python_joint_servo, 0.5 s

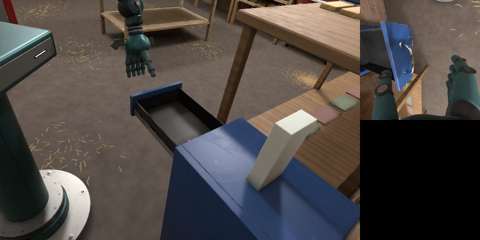R joints -63 62 103 27 21 -80, 379 393 96, 31 -31 -90, -63 64 -44, 126, tips 0 -76 145, 35 74 147, 12 74 147, -12 74 147, -35 74 147. Camera 591 -432 567, -3 77 -64, 98 14 13
arm.servo_j([-1.099, 1.088, 1.800, 0.466, 0.368, -1.395])
arm.gripper.move(0.126)
arm.move_thumb(0.000, -0.076, 0.145)
arm.move_index(0.035, 0.074, 0.147)
arm.move_middle(0.012, 0.074, 0.147)
arm.move_ring(-0.012, 0.074, 0.147)
arm.move_little(-0.035, 0.074, 0.147)

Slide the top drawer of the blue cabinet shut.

arm.servo_j([-1.100, 1.211, 1.726, 0.454, 0.321, -1.371])
